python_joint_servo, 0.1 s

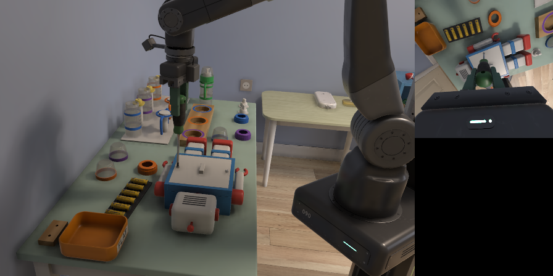R joints 39 28 86 0 66 -164, 381 -345 251, 0 0 -100, -82 -57 0, 31. Torso joints 430. Base. Camera 776 386 585, -49 -75 -45, -85 53 4
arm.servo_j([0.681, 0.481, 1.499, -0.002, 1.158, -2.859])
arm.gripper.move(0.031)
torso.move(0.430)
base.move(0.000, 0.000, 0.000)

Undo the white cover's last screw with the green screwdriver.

arm.servo_j([0.681, 0.470, 1.489, -0.002, 1.181, -2.707])
arm.gripper.move(0.021)
